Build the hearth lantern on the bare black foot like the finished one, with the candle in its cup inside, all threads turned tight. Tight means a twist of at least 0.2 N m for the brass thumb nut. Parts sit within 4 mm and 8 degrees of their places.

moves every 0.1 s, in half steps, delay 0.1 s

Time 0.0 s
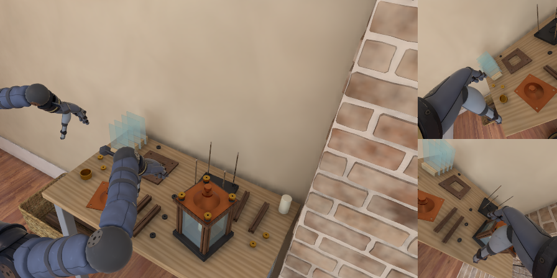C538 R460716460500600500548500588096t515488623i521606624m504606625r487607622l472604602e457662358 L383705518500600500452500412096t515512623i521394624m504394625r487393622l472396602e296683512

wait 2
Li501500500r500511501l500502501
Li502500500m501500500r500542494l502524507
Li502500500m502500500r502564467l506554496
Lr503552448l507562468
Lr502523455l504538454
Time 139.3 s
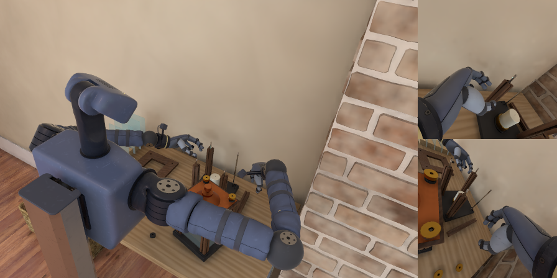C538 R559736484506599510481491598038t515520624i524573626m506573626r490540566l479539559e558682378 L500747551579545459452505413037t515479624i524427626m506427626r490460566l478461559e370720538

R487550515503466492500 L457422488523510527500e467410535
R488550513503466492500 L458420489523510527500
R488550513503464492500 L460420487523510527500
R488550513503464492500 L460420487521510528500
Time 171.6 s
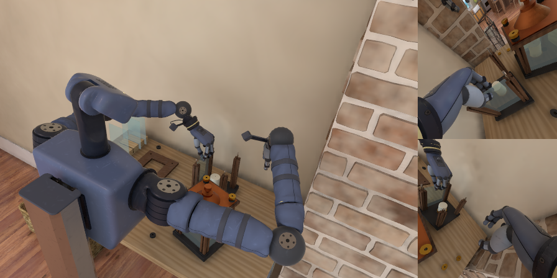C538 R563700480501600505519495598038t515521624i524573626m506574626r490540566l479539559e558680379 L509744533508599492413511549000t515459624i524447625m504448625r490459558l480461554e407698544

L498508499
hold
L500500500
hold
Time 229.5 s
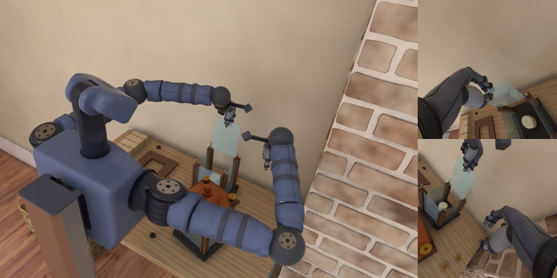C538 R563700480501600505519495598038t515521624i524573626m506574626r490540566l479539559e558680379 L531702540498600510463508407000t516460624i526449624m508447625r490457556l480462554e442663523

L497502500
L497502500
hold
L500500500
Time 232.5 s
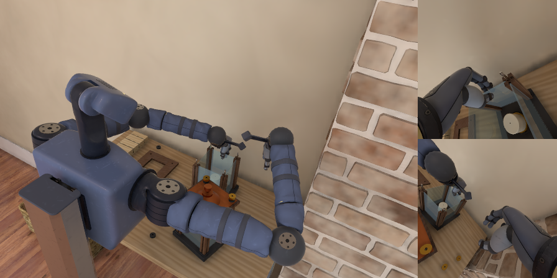C538 R563700480501600505519495598038t515521624i524573626m506574626r490540566l479539559e558680379 L531746540497600509463508407000t516460624i526449624m508447625r490457556l480462554e443690525

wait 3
Lt502484493i497506497m498508496l499500500
Lt499500500i500501500m500501500l500500501
Lt500501500i500499500m500499500l501500500
Lt500502500i500497500m500497500l501500500
Lt500503499i500496499m500496499
Lt500507500i501491500m501490500r500501502l500500501
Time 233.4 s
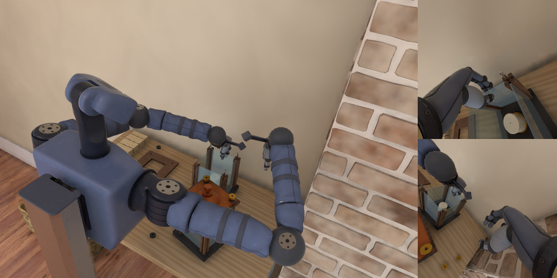C538 R563700480501600505519495598038t515521624i524573626m506574626r490540566l479539559e558680379 L531745540497600509463508407001t516463624i527447625m509446625r490456556l480462554e443690525

Lt499516500i500484501m499484500r500502506l500500502
Lt499522500i499477501m499478500r500501504l500499504
Lt499521500i499477501m498479500r500503504
Li498485500r500502504l500499503
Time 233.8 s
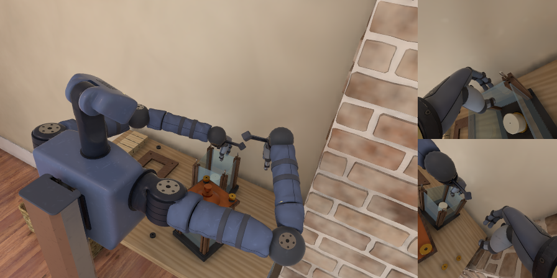C538 R563700480501600505519495598038t515521624i524573626m506574626r490540566l479539559e558680379 L531746540497600509463508407039t515481624i526427625m508426625r490458560l479462557e443690525

Li498493500m499494500r500501504
Li498498500r500499503
Lr500500502
hold
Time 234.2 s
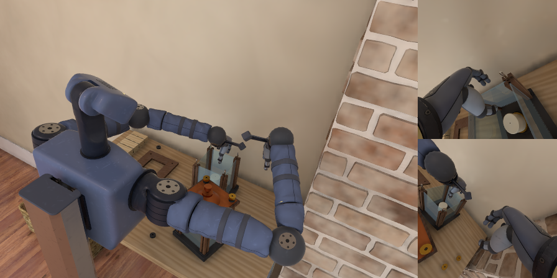C538 R563700480501600505519495598038t515521624i524573626m506574626r490540566l479539559e558680379 L531746540497600509463508407059t515491624i524416625m507416625r490459565l479461559e443690525

L500496500
L500490500
L500480500
L498468499
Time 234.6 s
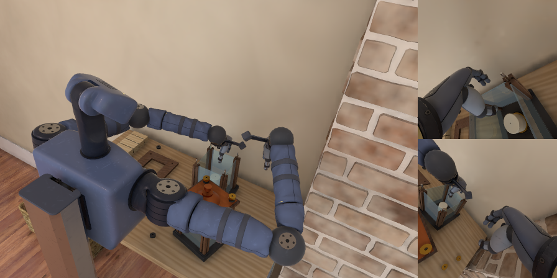C538 R563700480501600505519495598038t515521624i524573626m506574626r490540566l479539559e558680379 L531743540497600509463508407060t515491624i524416625m507416625r490460566l479461559e443689525

L493460502
L485458507
L469462515498500499500
L448474526498502499500e450480545
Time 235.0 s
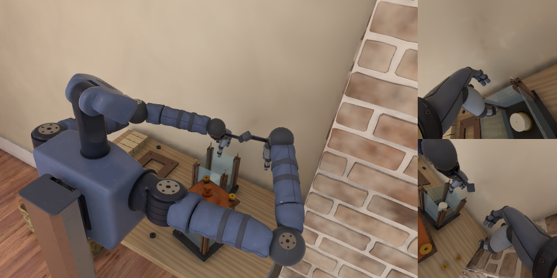C538 R563700480501600505519494598038t515521624i524573626m506574626r490540566l479539559e558680379 L529736540497600509463508407060t515491624i524416625m507416625r490460566l479461559e441686527

L430486538498504499500
L414494546497504500500
L407500548497504500500
L407502548496504499500e400500548
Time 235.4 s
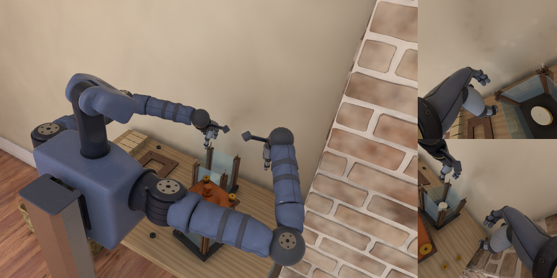C538 R563700480501600505519495598038t515521624i524573626m506574626r490540566l479539559e558680379 L510733551498600508461507408060t515491624i524416625m507416625r490460566l479461559e421684541

L412510545e405502537
Re500498500 L416524543498504499500e411510529
L424542539498504499500e415518521
L429560535497504500500
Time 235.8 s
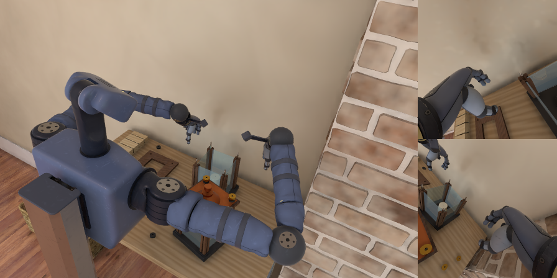C538 R563700480501600505519494598038t515521624i524573626m506574626r490540566l479539559e558679378 L494737559500600506458506409060t515491624i524416625m507416625r490460566l479461559e406685546

L435570534497504500500
L439576532498504499500
L439578532498504499500
L437578531498504499500e441530496
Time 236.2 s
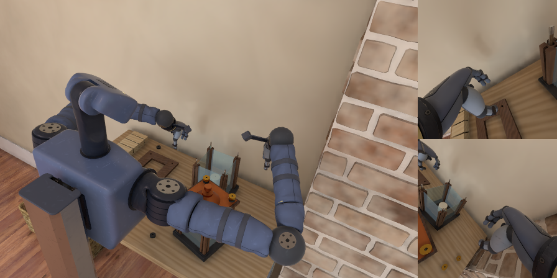C538 R563700480501600505519494598038t515521624i524573626m506574626r490540566l479539559e558680378 L478755567500600505455504411060t515491624i524416625m507416625r490460566l479461559e386694548

L439578532498504499500e445524494
L439578532498504499500e449526492
L441574529498502499500e453526490
L448566526498502499500
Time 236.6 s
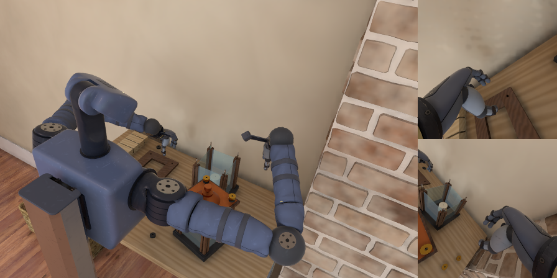C538 R563700480501600505519495598038t515521624i524573626m506574626r490540566l479539559e558680378 L466770573501600503453503412059t515491624i524416625m507416625r490460566l479461559e377698547

L459550522498502499500
L473534513498502499500
L485518507
hold
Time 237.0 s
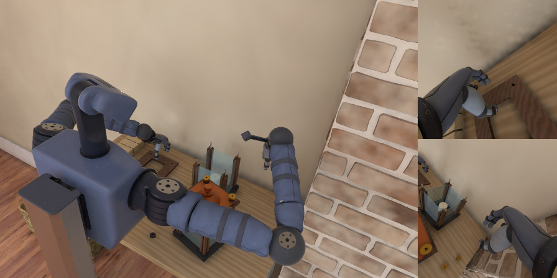C538 R563700480501600505519495598038t515521624i524573626m506574626r490540566l479539559e558680378 L459779577502600502452503413059t515491624i524416625m507416625r490460566l479461559e371702545

hold
hold
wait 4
L500508500
L500516500
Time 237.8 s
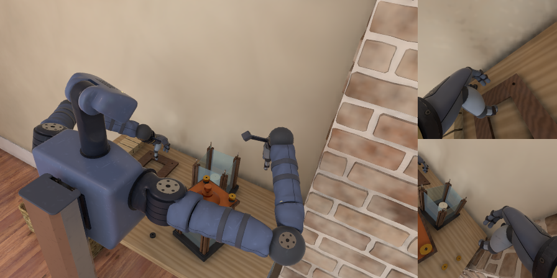C538 R563700480501600505519495598038t515521624i524573626m506574626r490540566l479539559e558680378 L458780577502600502452503413060t515491624i524416625m507416625r490460566l479461559e370703545

L500524500
L502528501
L501526498502500501500
L498518499
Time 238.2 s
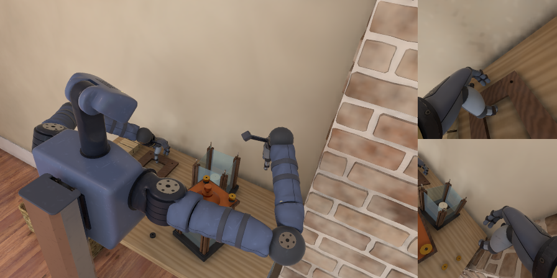C538 R563700480501600505519495598038t515521624i524573626m506574626r490540566l479539559e558680378 L459786577502600502452503413059t515491624i524416625m507416625r490460566l479461559e372706544

L500508500500500500500
L500502500
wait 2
Lt500494500i500505500m499505500
hold
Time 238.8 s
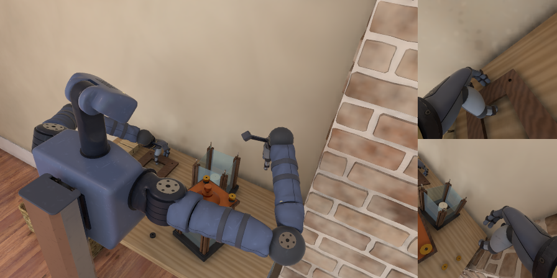C538 R563700480501600505519495598038t515521624i524573626m506574626r490540566l479539559e558680378 L459787577502600502452503413059t515491624i524416625m507416625r490460566l479461559e372707544

Lt500494500i500505500m500505500
Lt500495500i500505500m500505500
Lt500496500i500505500m500505500
Lt500496500i500505500m500505500
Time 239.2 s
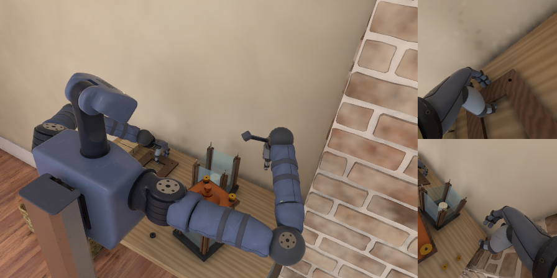C538 R563700480501600505519495598038t515521624i524573626m506574626r490540566l479539559e558680378 L459787577502600502452503413048t515485624i524422625m506422625r490460566l479461559e372707544

Lt500496500i500505500m500499500
Lt501493499m500503499
Lt502478496i499510498m500510497r500499498l500499498
Lt503465489i498517495m499517494r500500497l501500497
L500494500t504462488i497520495m499518494l501500497
L500484500t504461486i497521494m499520493r500500497l501499498
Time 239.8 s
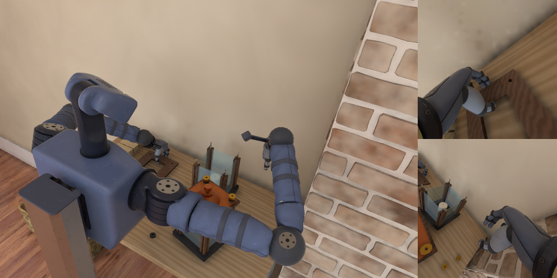C538 R563700480501600505519495598038t515521624i524573626m506574626r490540566l479539559e558680378 L459787577501600502452503413040t515481624i524426625m506426625r490460564l479461558e372707544

L500470500m500519494r500500497l501500498e495478506
L500456500l500500498
L500452500r500500497l500500498
L501460498
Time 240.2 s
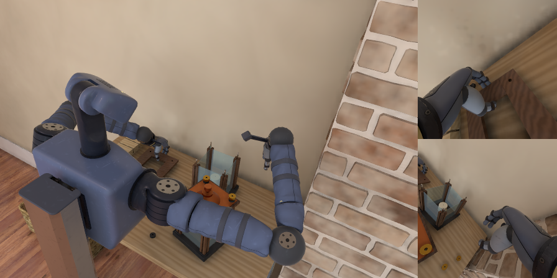C538 R563700480501600505519495598038t515521624i524573626m506574626r490540566l479539559e558680378 L458781577502600503452503412039t515481624i523426625m506426625r490460561l479461555e371703545

L500476500t503461486r500499497l500499498
hold
hold
Lr499499499l500499499
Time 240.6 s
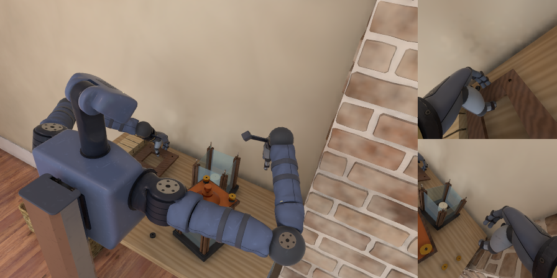C538 R563700480501600505519495598038t515521624i524573626m506574626r490540566l479539559e558680378 L459776577502600503452503413039t515481624i523426625m506426625r490459557l479459552e370701546

hold
Ll502503502
Ll502503502
hold
hold
hold
Ll501500501
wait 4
L505488496
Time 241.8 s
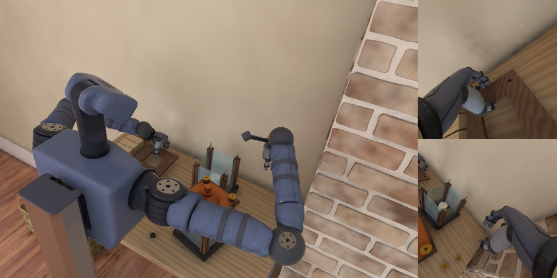C538 R563700480501600505519495598038t515521624i524573626m506574626r490540566l479539559e558680378 L459776577502600503452503413039t515481624i523426625m506426625r490458557l479462554e370701546

L513476492
L528458486499500502500
L540442480
L551424475e536466512
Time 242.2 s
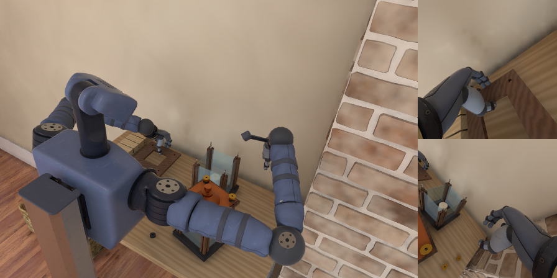C538 R563700480501600505519495598038t515521624i524573626m506574626r490540566l479539559e558680378 L463769575501600502452503412039t515481624i523426625m506426625r490458557l479462554e371699546

L556416472497500500500e543462512
L557414470e550464510
L556414472499498502500e550464507
L557412470499498502500e554462505
